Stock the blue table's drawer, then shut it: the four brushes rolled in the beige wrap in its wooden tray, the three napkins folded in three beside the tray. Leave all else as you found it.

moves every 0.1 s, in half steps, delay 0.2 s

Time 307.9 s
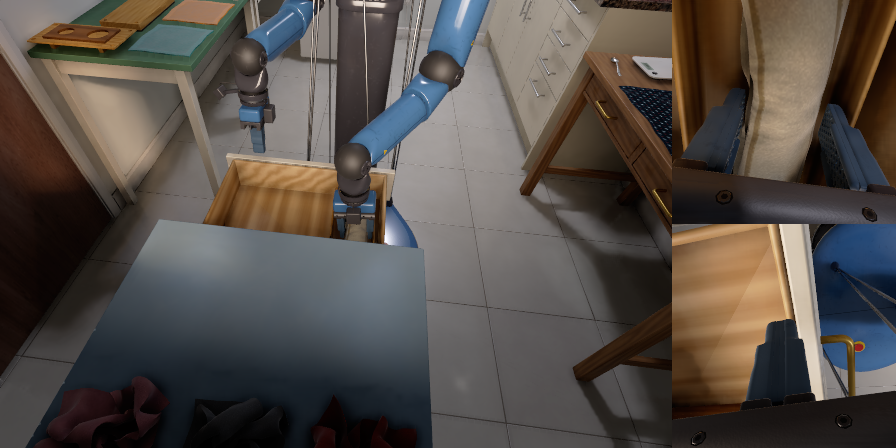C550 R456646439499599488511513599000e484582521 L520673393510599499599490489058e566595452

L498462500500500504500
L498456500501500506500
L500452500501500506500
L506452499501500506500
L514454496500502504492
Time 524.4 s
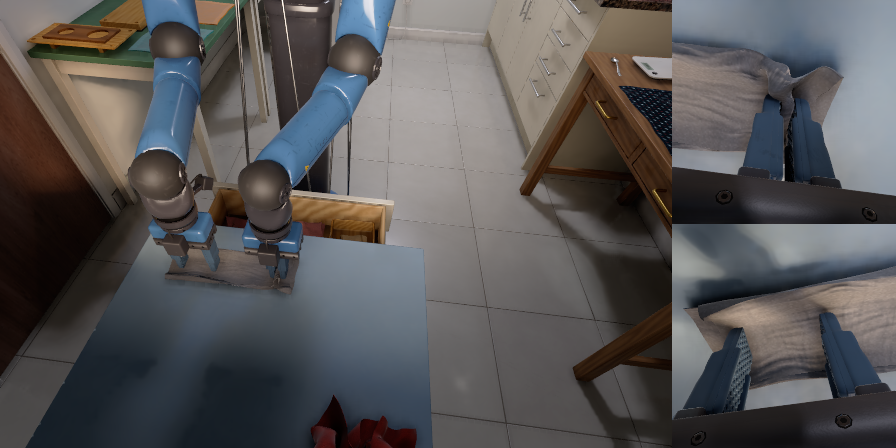C550 R438647351500600500599500490054e427577429 L479647347500600500599500489009e513576417

R468506504
R468506503
R472506503
R474504505
R482494504502500502497
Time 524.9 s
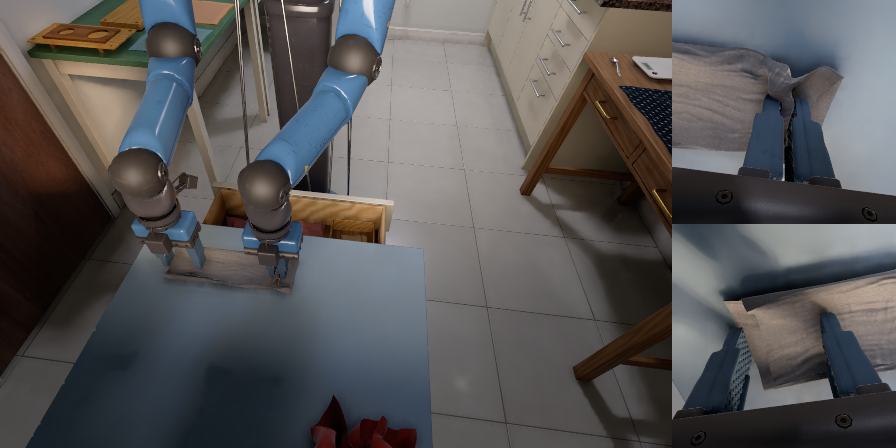C550 R430647352501600500599499490055e424578430 L479647347500600500599500489009e513576417

R490486501
R498480498500500500500
R502480498
R512484499
R522490498500500500504
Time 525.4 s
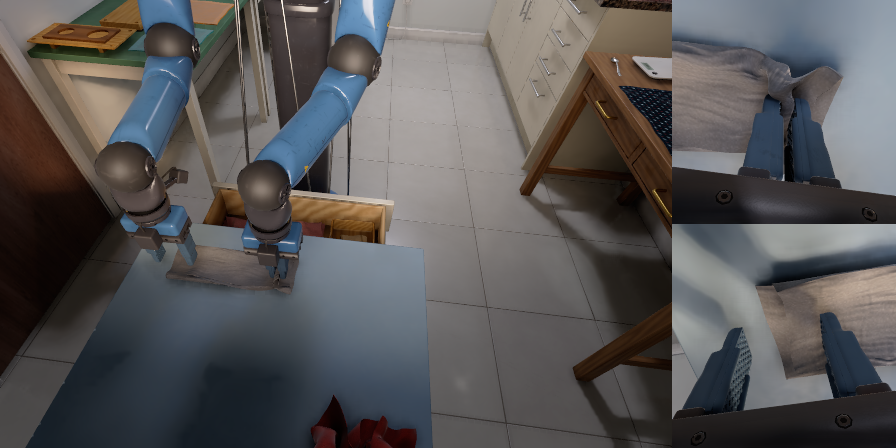C550 R429643352501600501599499490052e424578431 L479647347500600500599500489009e513576417

R526494495
R528496495
R528496497
R528494497
R528494495
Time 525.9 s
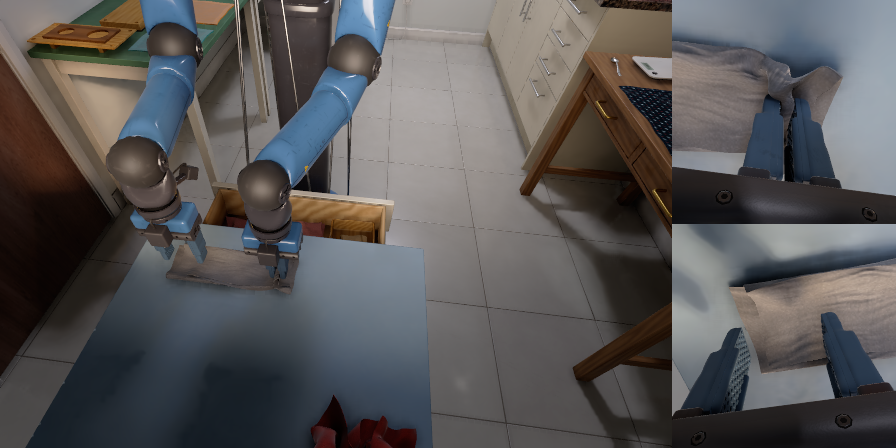C550 R436641352501600501599499490056e426578430 L479647347500600500599500489009e513576417

R524496495
R516498498
hold
hold
hold
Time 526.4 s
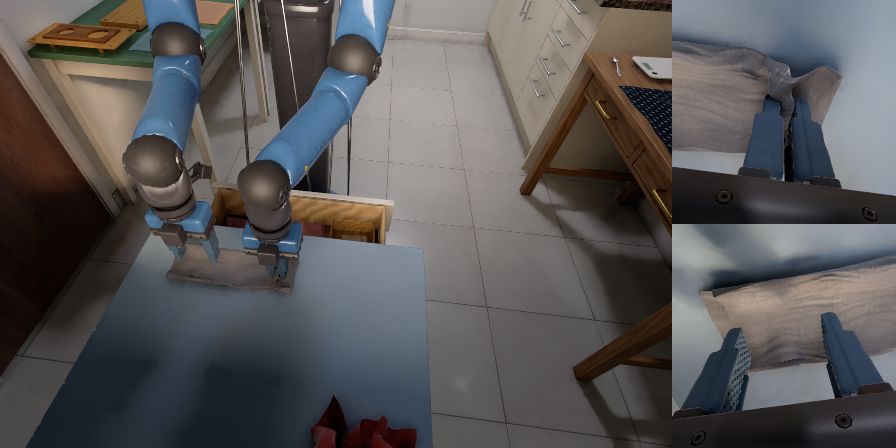C550 R440640351501600500599499490056e427577429 L479647347500600500599500489009e513576417

hold
hold
R500502498
R498502496
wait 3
R504512500
R506526497500502502500
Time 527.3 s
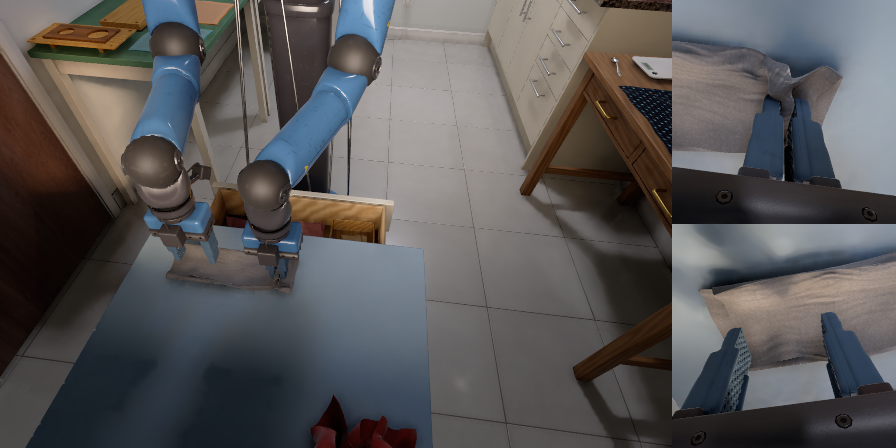C550 R440640351501600500599499490056e427577429 L479647347500600500599500489009e513576417

R506530495
R506526495
R504516498
hold
hold
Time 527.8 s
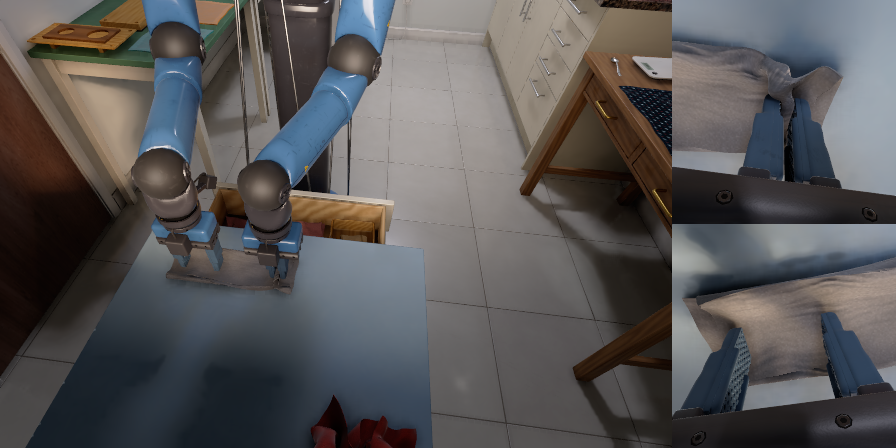C550 R441647350500600501599500489056e428576428 L479647347500600500599500489009e513576417

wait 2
R500502498
R500506498
R500508498
R500508500
hold
